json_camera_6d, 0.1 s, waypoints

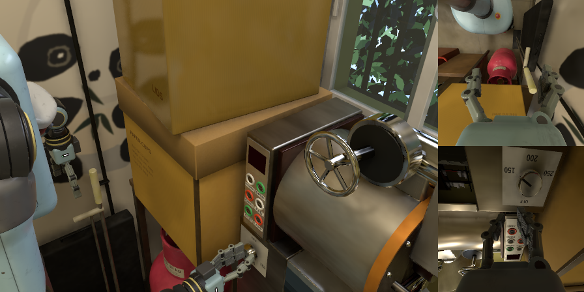R 66 268 1036, 77 -39 50, -63 -34 70, 25. L -416 109 1171, 0 83 56, -58 -46 67, 104. Camera 1650, 0 -83 -56
{"right": {"position": [0.066, 0.268, 1.036], "rotation": [0.101, 0.855, 0.509, -0.628, -0.342, 0.699], "gripper": 0.025}, "left": {"position": [-0.416, 0.109, 1.171], "rotation": [-0.813, 0.326, -0.482, -0.582, -0.456, 0.673], "gripper": 0.104}}

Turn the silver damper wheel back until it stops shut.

{"right": {"position": [0.077, 0.241, 0.990], "rotation": [0.155, 0.866, 0.475, -0.644, -0.276, 0.714], "gripper": 0.025}, "left": {"position": [-0.416, 0.108, 1.171], "rotation": [-0.814, 0.333, -0.476, -0.581, -0.456, 0.674], "gripper": 0.104}}
